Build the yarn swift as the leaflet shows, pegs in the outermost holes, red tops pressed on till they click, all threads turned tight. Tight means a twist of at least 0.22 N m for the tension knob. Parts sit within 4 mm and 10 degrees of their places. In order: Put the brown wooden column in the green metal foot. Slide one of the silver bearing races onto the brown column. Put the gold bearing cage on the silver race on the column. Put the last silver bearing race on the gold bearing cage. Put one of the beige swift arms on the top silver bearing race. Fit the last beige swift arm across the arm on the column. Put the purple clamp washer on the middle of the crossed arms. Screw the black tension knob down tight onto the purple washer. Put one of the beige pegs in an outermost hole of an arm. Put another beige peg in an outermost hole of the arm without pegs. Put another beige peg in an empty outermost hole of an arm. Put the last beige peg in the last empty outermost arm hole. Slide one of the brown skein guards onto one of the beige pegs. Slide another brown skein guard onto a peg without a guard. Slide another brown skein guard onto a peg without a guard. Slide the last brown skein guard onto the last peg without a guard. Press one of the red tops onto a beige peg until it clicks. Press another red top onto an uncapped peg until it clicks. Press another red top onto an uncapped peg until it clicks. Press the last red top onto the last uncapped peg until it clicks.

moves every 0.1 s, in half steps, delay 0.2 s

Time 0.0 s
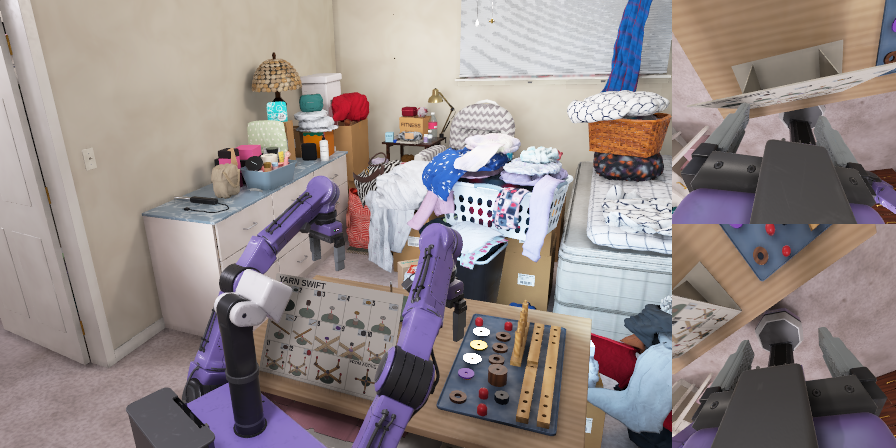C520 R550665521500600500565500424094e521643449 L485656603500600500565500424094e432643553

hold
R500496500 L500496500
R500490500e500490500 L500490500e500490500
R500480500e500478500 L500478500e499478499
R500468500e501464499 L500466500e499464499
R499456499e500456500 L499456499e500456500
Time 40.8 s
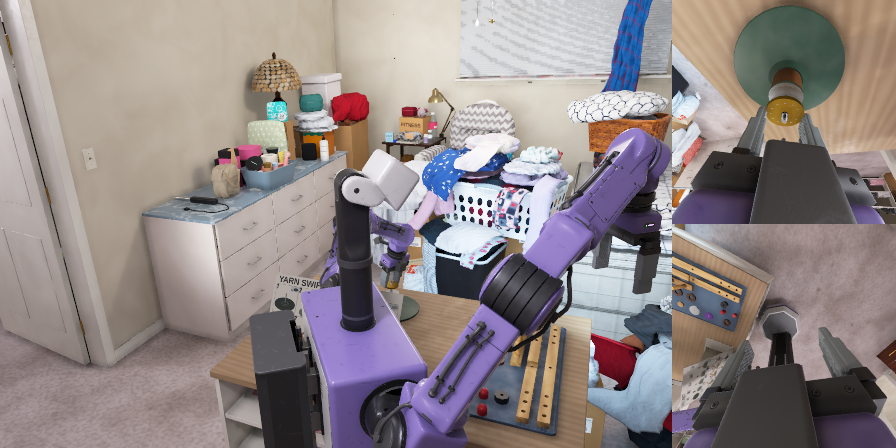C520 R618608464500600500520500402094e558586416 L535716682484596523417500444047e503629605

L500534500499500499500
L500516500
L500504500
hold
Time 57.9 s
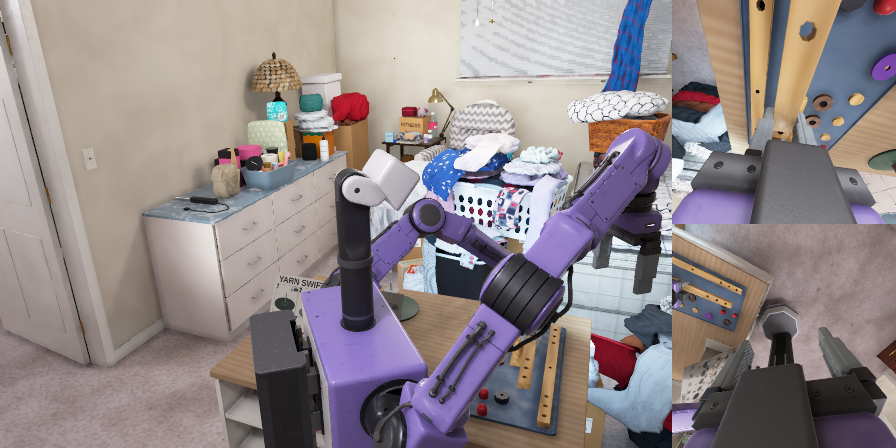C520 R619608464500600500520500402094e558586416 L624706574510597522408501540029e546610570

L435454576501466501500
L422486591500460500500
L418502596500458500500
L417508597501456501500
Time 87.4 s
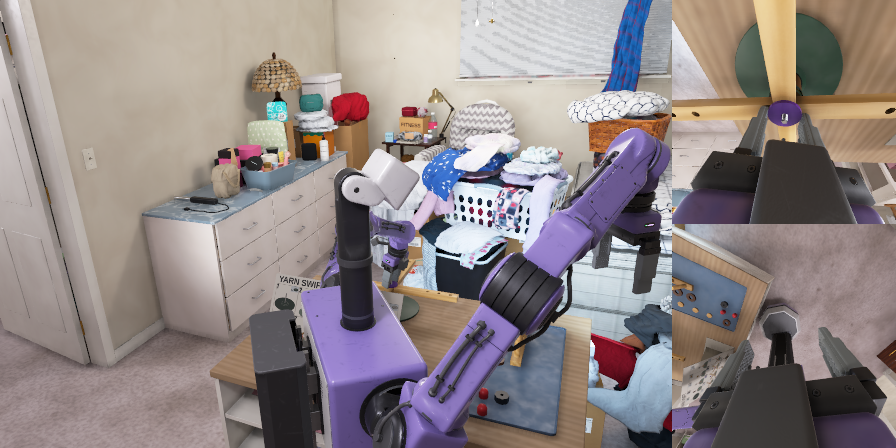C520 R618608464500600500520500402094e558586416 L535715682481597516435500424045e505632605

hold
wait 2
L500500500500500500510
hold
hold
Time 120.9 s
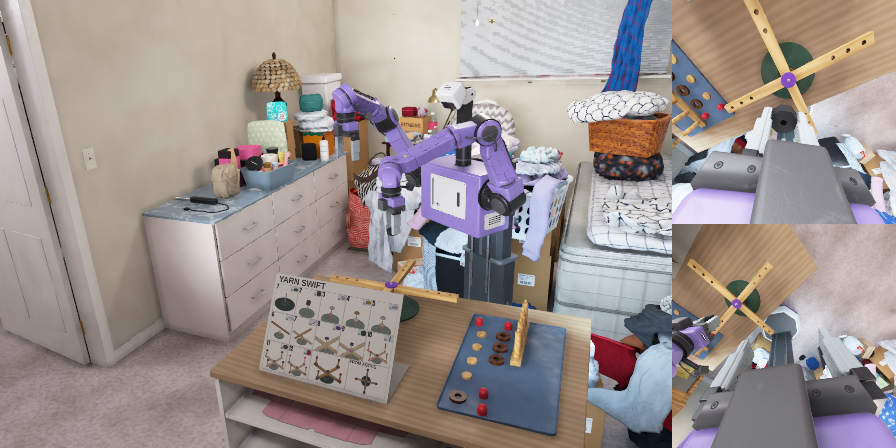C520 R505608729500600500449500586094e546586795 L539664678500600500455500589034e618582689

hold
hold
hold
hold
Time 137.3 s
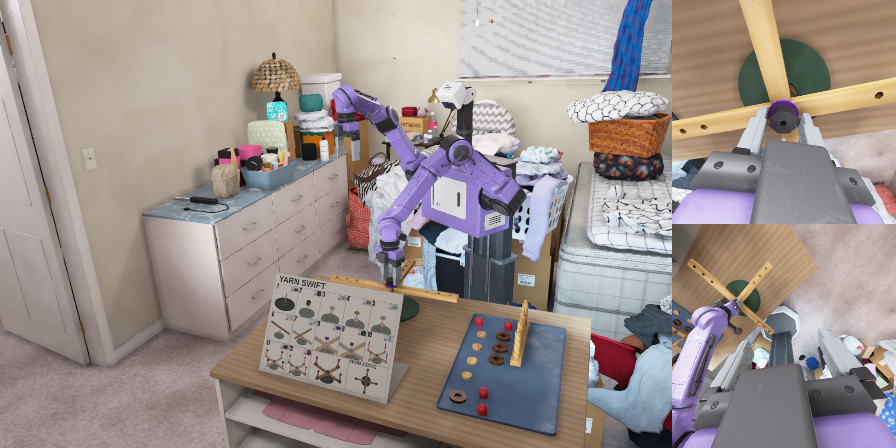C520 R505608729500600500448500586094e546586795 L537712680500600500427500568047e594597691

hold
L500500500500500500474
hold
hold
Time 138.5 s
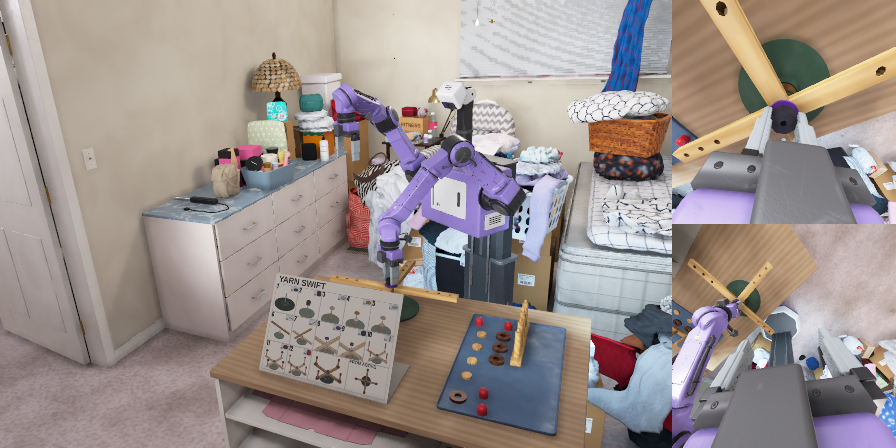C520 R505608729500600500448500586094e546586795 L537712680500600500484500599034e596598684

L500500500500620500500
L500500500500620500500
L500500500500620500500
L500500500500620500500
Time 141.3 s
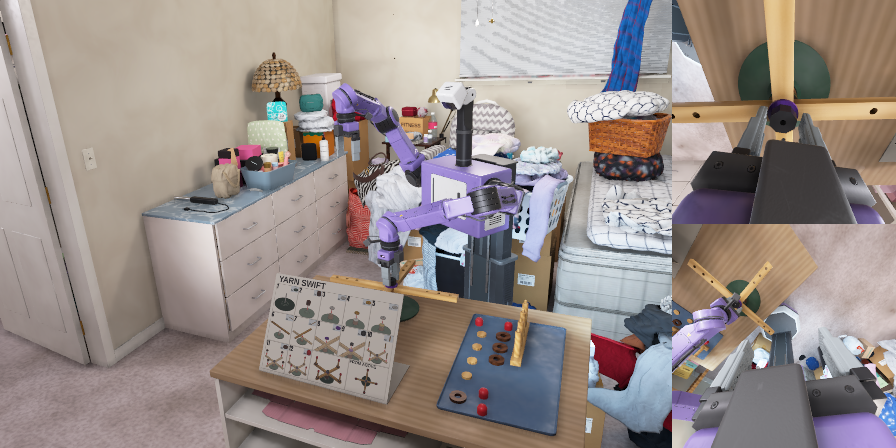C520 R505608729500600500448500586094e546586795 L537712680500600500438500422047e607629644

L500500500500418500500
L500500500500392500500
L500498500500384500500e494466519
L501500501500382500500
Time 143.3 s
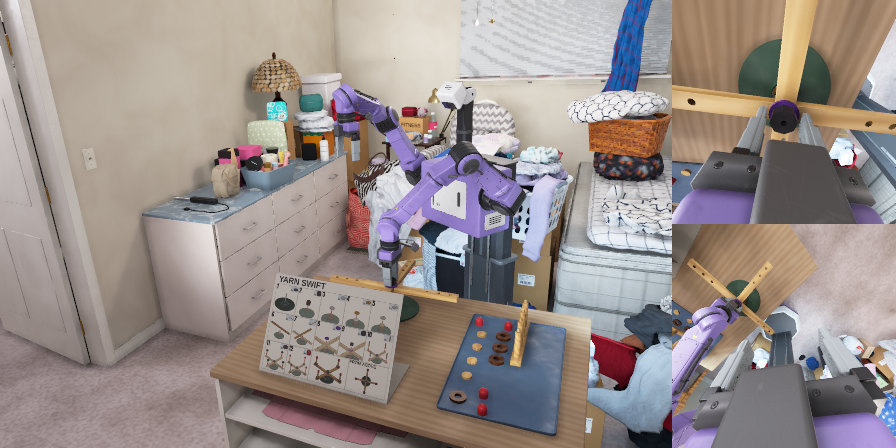C520 R505608729500600500448500586094e546586795 L537713680500600500531500595047e598600675

L500500500500384500500
L500500500500384500500e489492547
L501500501500388500500
L500500500501412501500
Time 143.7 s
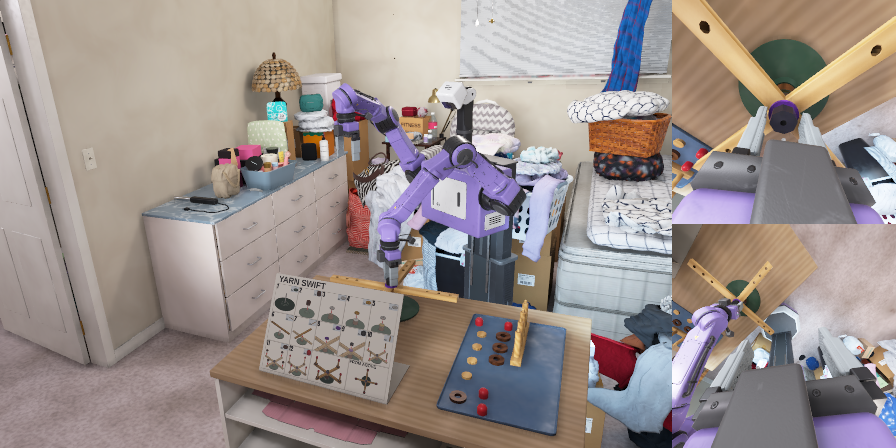C520 R505608729500600500448500586094e546586795 L537712680500600499456501590047e595598686

L500500500500442500500
L500500500500472500500
L501500499500490500500
hold
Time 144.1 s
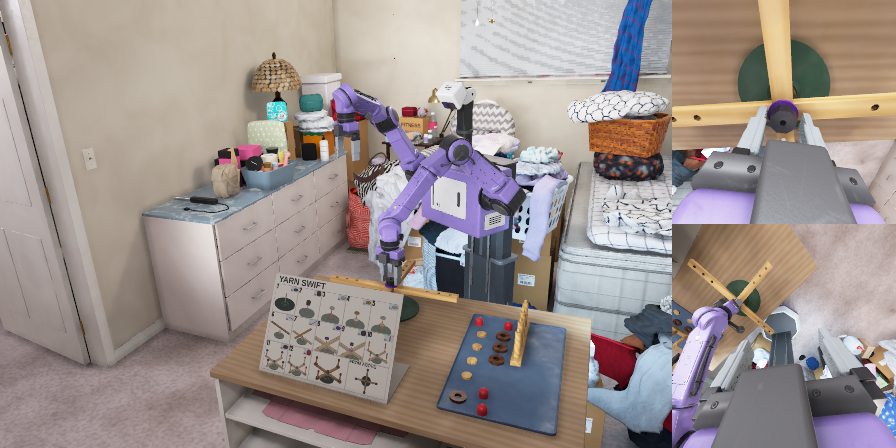C520 R505608729500600500449500586094e546586795 L537712680500600500422500563047e594597691

L501500501500500500474
hold
hold
hold
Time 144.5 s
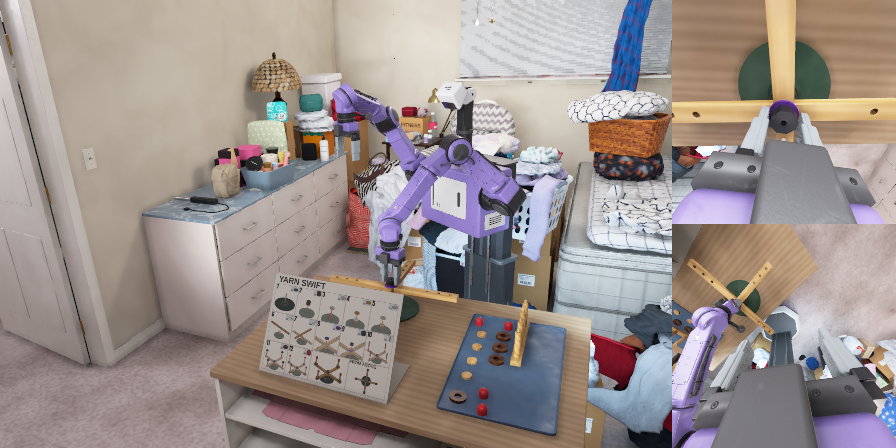C520 R505608729500600500448500586094e546586795 L537712680500600500421500562034e594597691

L500500500500508500500
L500500500500544500500
L500500500500586500500
L500500500500612500500
L500500500500620500500
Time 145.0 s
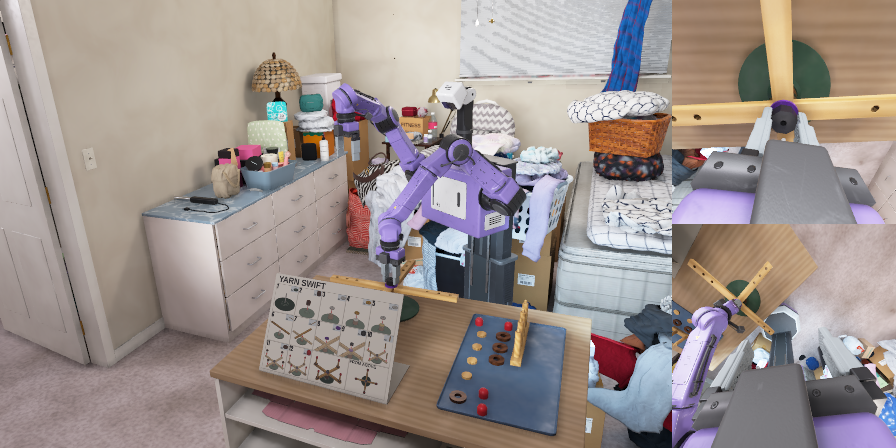C520 R505608729500600500448500586094e546586795 L537712680500600500433500574034e595597688

L500500500500620500500
L500500500500620500500
L500500500500620500500
L500498500500620500500
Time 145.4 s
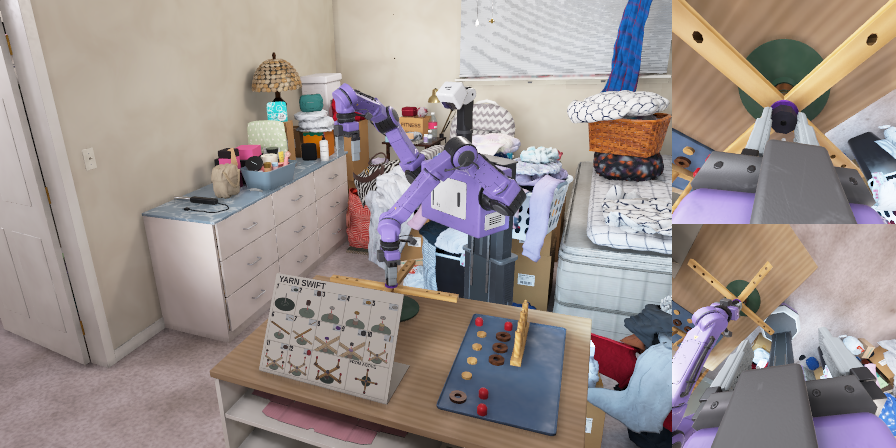C520 R505608729500600500448500586094e546586795 L537713680500600500504500600034e598599677

L500498500500620500500e516526441
L500498500500620500500
L500498500500618500500
L500498500500620500500
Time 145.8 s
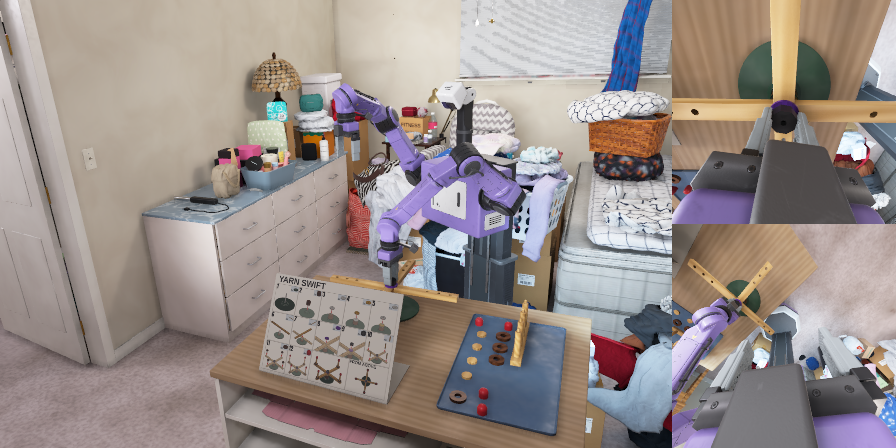C520 R505608729500600500449500586094e546586795 L537713680500600500573500568034e600604667

L500498500500620500500e513538450
L500498500500620500500
L500498500500620500500
L500498500500620500500
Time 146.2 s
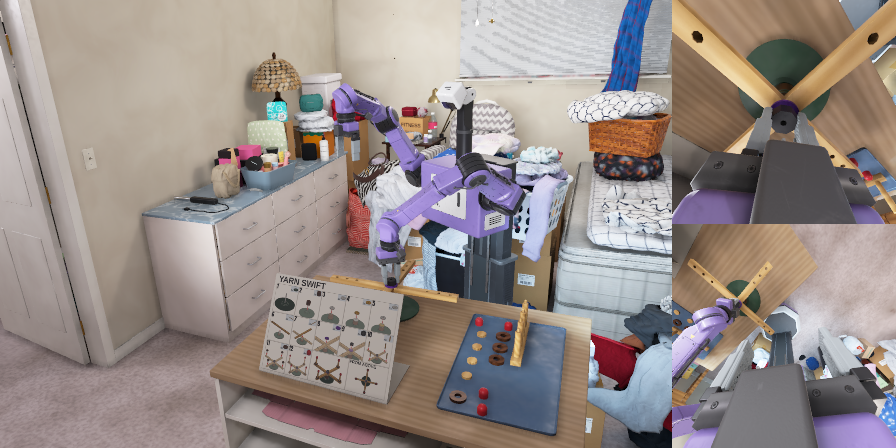C520 R505608729500600500449500586094e546586795 L537713680500600500599500486034e603611657

L500498500500620500500e511540464
L500498500500620500500
L500498500500620500500
L500498500500620500500e510540474
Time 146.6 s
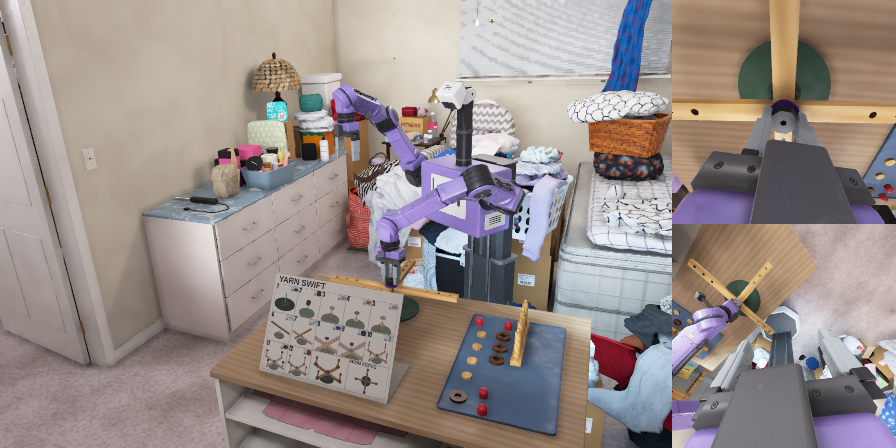C520 R505608729500600500449500586094e546586795 L537713680500600500561500420034e605618651

L500498500500620500500
L500498500500620500500
L500498500500620500500
L500498500500612500500e508534483
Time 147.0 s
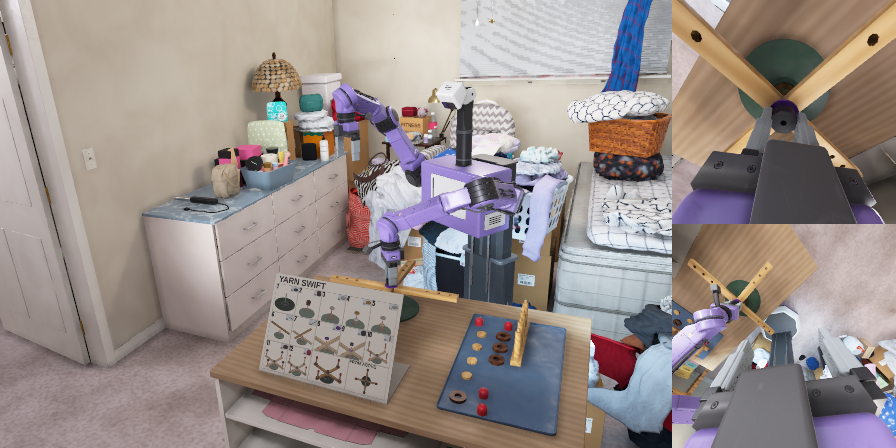C520 R505608729500600500449500586094e546586795 L537713680500600500497500400034e606625646

L500498500500576500500
L500498500500536500500
hold
hold
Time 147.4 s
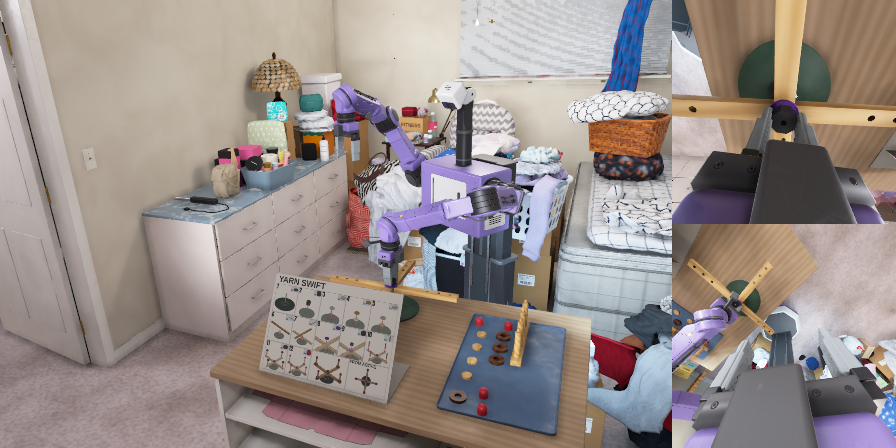C520 R505608729500600500448500586094e546586795 L537713680500600500439500420034e607630644

hold
L500498500500498500513
hold
hold
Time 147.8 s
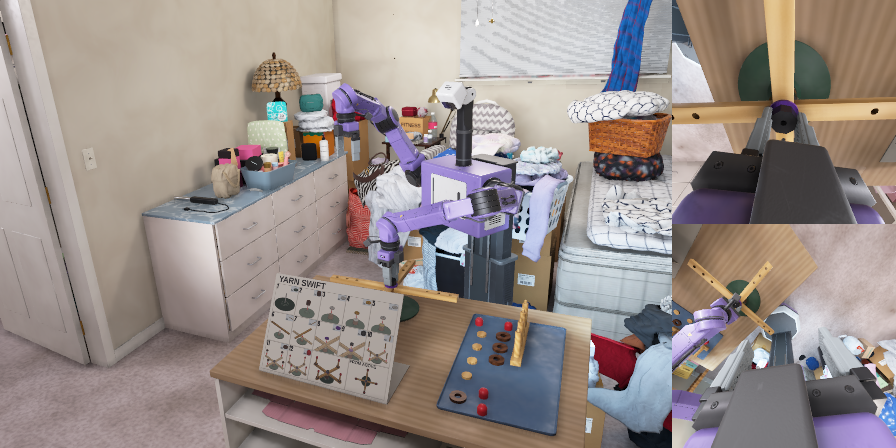C520 R505608729500600500449500586094e546586795 L537713680500600500438500422040e607630644

L500500503500500500500
L500500503500494500500
L500500503500458500500
L500500500500418500500
L500500500500390500500e495470514
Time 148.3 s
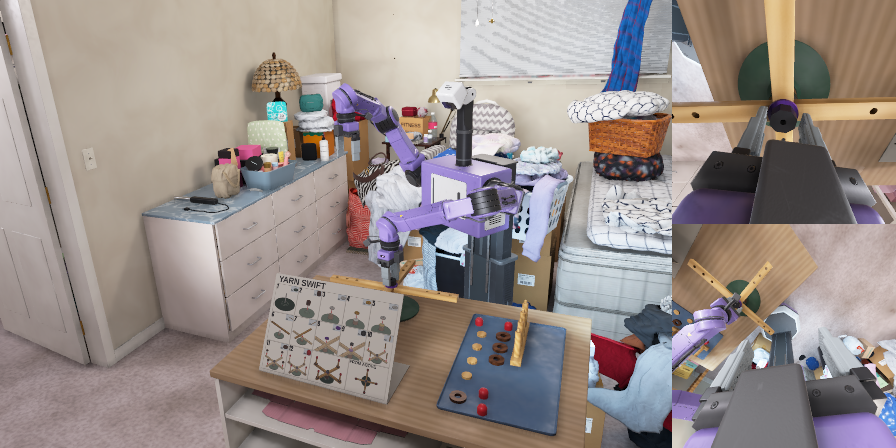C520 R505608729500600500448500586094e546586795 L537712680500600500441500420047e607629644

L500498500500384500500
L501500501500382500500
L500498500500382500500
L500500500500382500500e493464523
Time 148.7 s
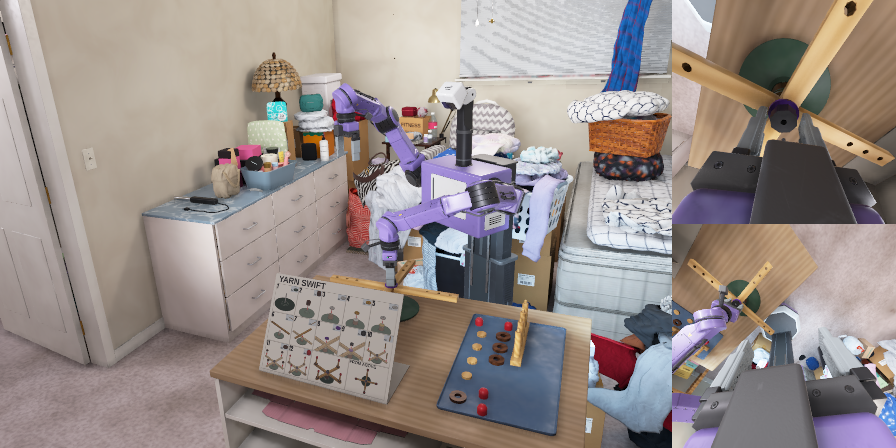C520 R505608729500600500449500586094e546586795 L537712680500600500514500401047e606623648

L500500500500384500500
L501500501500384500500
L500498500500384500500
L501498499500382500500e490464534
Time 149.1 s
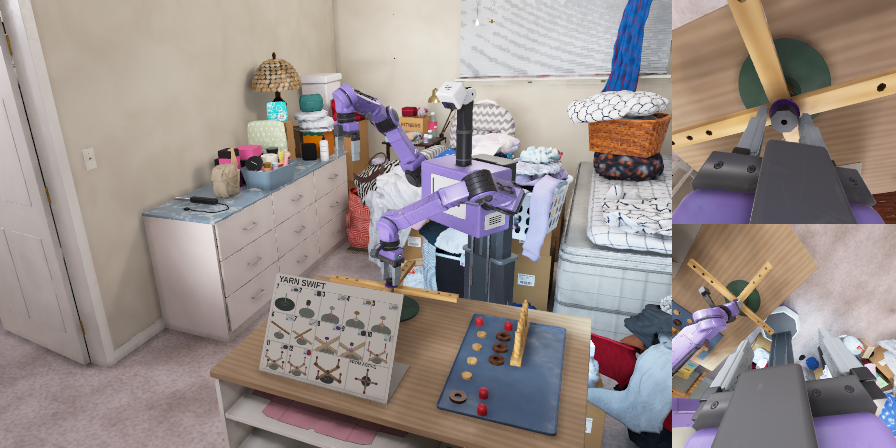C520 R505608729500600500448500586094e546586795 L537713680500600500579500439047e604615653

L500500500500382500500
L500500500500382500500
L500500500500384500500
L500498500500384500500e488470543
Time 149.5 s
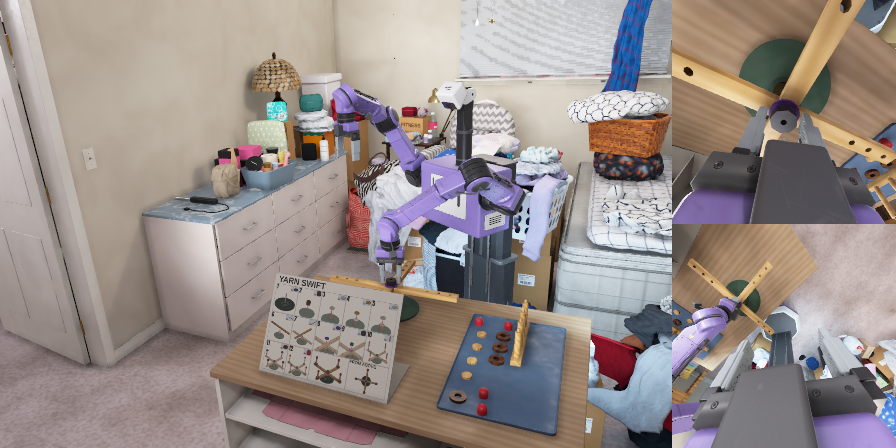C520 R505608729500600500449500586094e546586795 L537713680500600500600500501047e602608660

L501500501500384500500
L501500501501384499500
L501500499501384499500
L500498500500382500500
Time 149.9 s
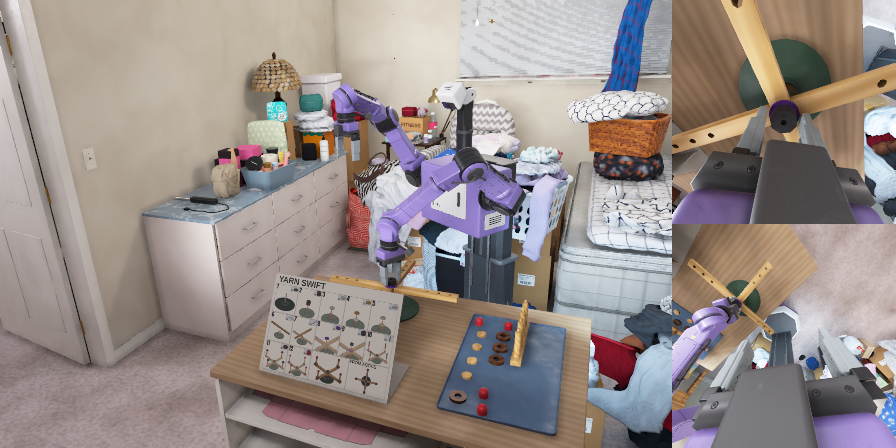C520 R505608729500600500449500586094e546586795 L537713680500600500571500570047e600603669

L500498500500382500500
L500500500500384500500
L500500500500384500500
L500500500500384500500
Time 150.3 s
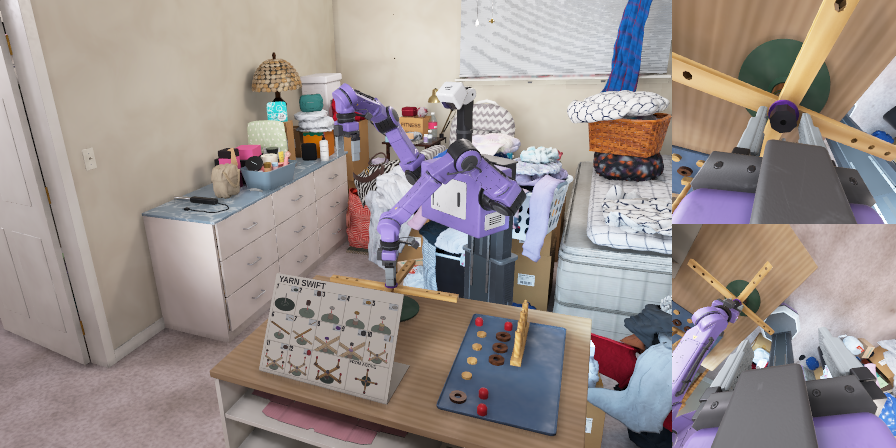C520 R505608729500600500448500586094e546586795 L537712680500600500502500600047e597599680

L500500500500388500500
L500500500500412500500e492498533
L500500500500442500500
L500502500500472500500
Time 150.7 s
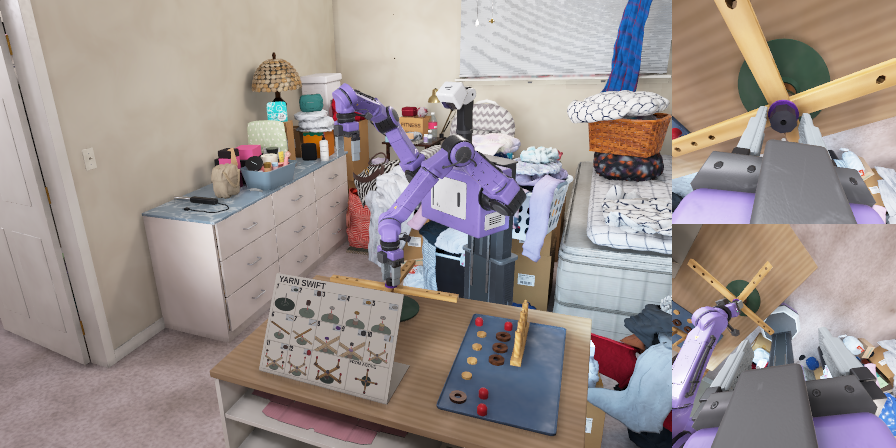C520 R505608729500600500449500586094e546586795 L537712680500600500434500575047e595597689

hold
hold
L500500500500500500474
hold
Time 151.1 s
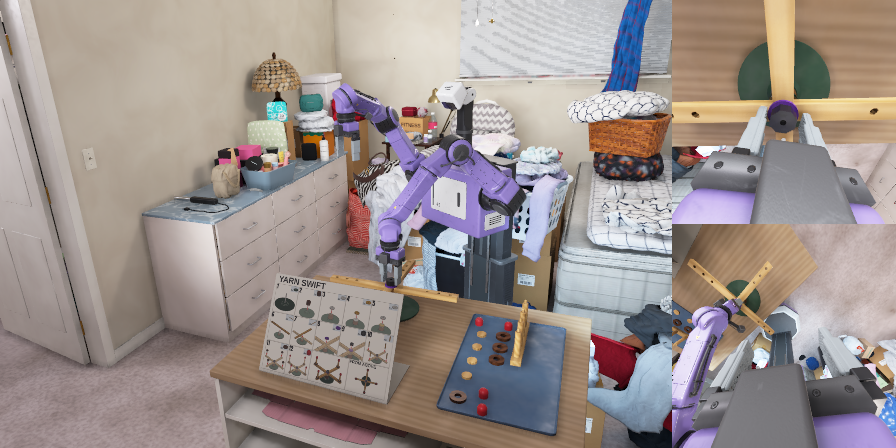C520 R505608729500600500449500586094e546586795 L537713680500600500421500562047e595597690

hold
hold
L500500500500508500500
L500500500500544500500
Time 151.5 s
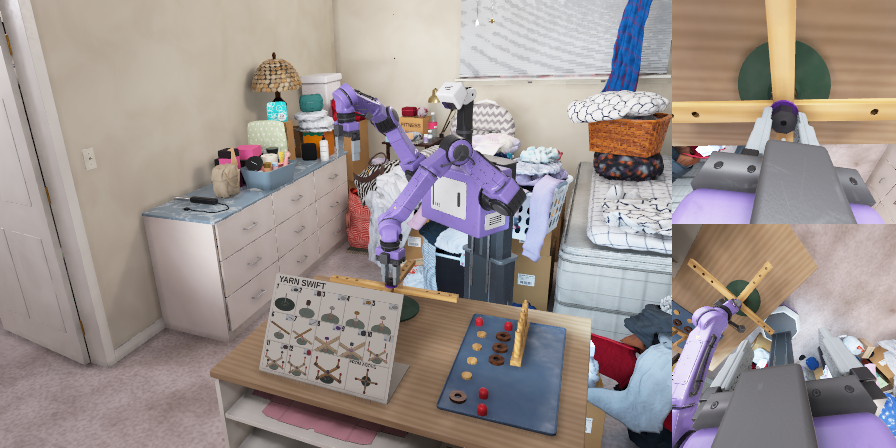C520 R505608729500600500448500586094e546586795 L537713680500600500421500562034e594597690

L500500500500586500500
L500500500500612500500
L500500500500620500500
L500500500500620500500
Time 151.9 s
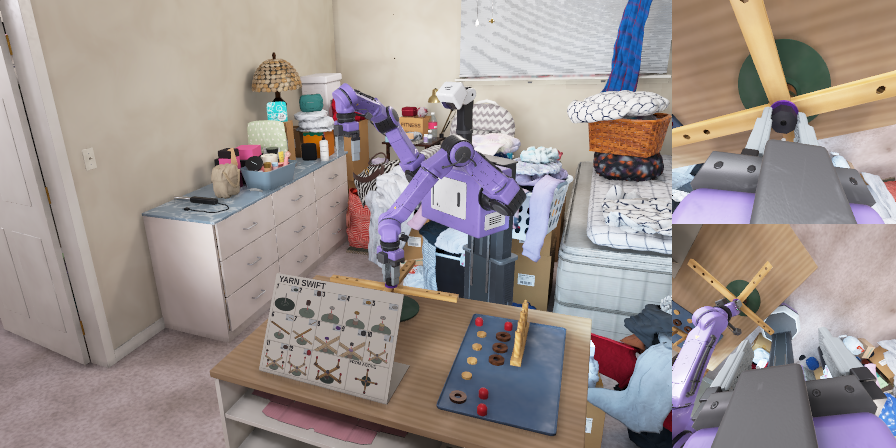C520 R505608729500600500448500586094e546586795 L537713680500600500456500590034e596598685

L500500500500620500500
L500500500500620500500
L500498500500620500500
L500498500500620500500
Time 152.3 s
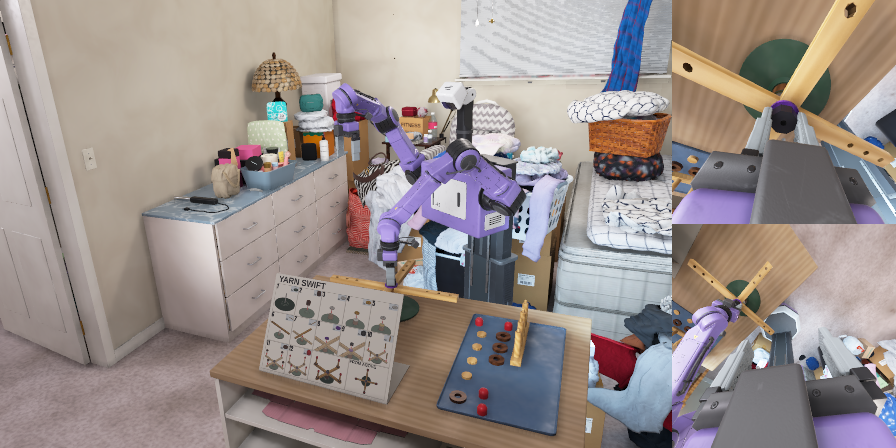C520 R505608729500600500449500586094e546586795 L537713680500600500532500595034e598601674

L500498500500620500500e516530441
L500498500500620500500
L500498500500620500500
L500498500500620500500
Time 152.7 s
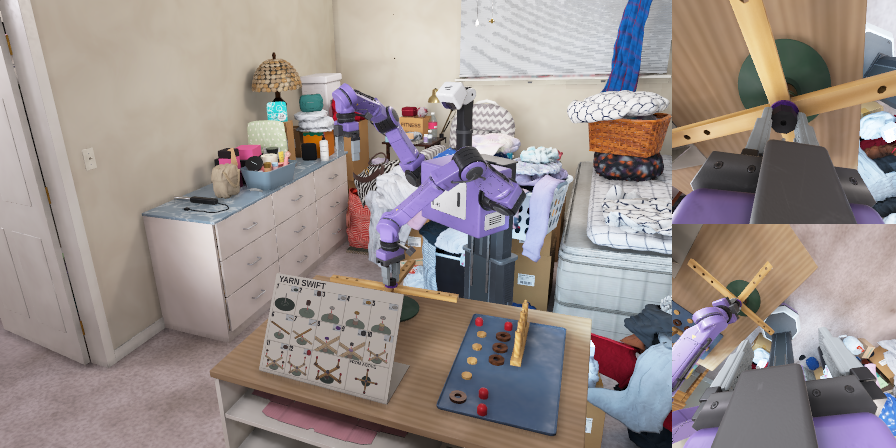C520 R505608729500600500449500586094e546586795 L537713680500600500590500544034e601606664

L500498500500620500500e514538456
L500498500500618500500
L500498500500618500500
L500498500500620500500e511540464
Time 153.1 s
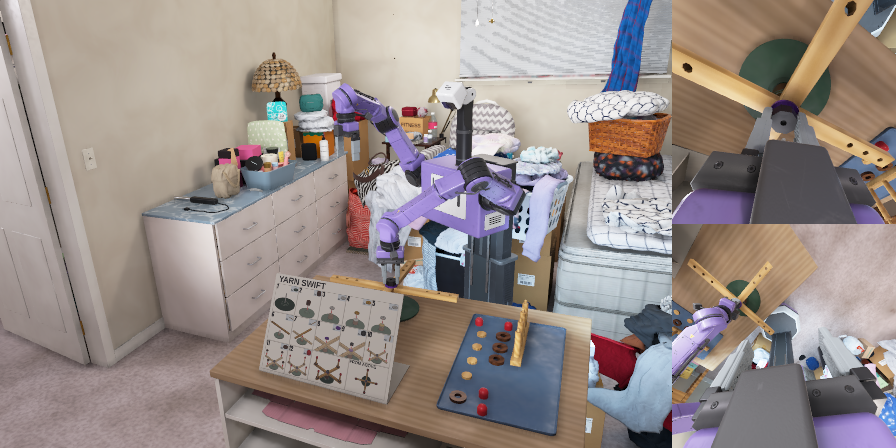C520 R505608729500600500448500586094e546586795 L537713680500600500595500468034e603613655

L500498500500622500500
L500498500500620500500
L500498500500620500500e510540474
L500498500500620500500
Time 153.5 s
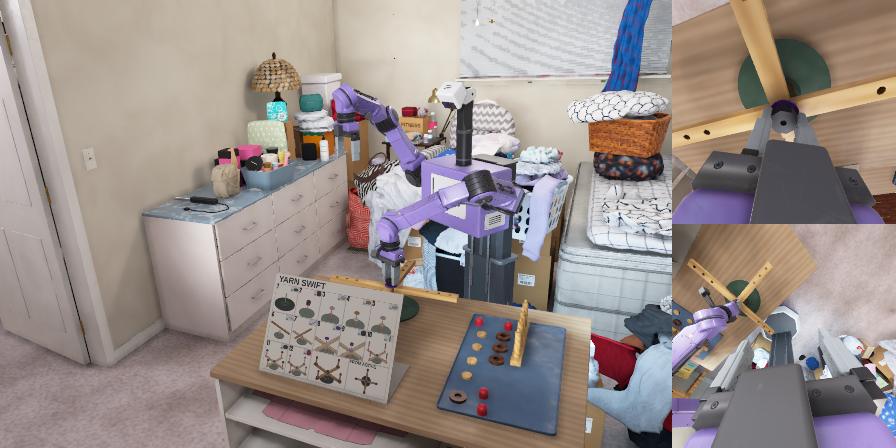C520 R505608729500600500448500586094e546586795 L537713680500600500544500410034e605620649

L500498500500620500500
L500498500500620500500
L500498500500614500500e506534484
L500498500500578500500
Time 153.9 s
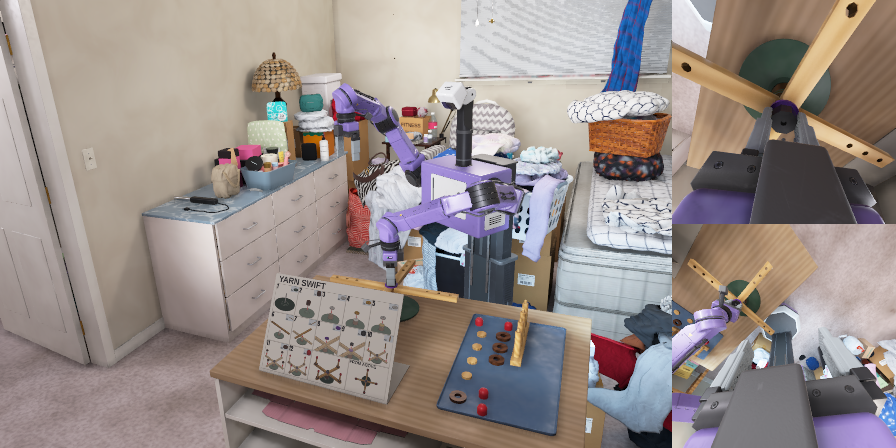C520 R505608729500600500449500586094e546586795 L537713680500600500468500405034e607627645

hold
hold
hold
hold
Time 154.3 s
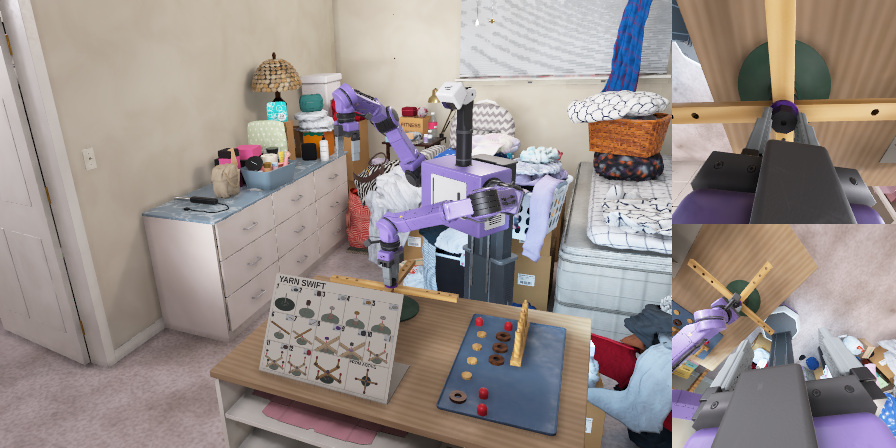C520 R505608729500600500449500586094e546586795 L537713680500600500438500422034e607630644

L500498500500500500513
hold
hold
hold
L500500503500492500500
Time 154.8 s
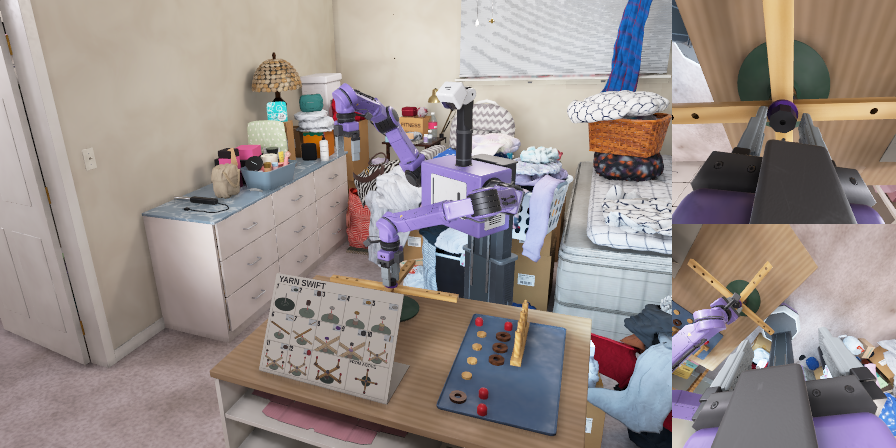C520 R505608729500600500448500586094e546586795 L537713680500600500438500422047e607630644

L500500503500456500500
L501500501500418500500
L500500500500392500500e495468514
L500498500500384500500
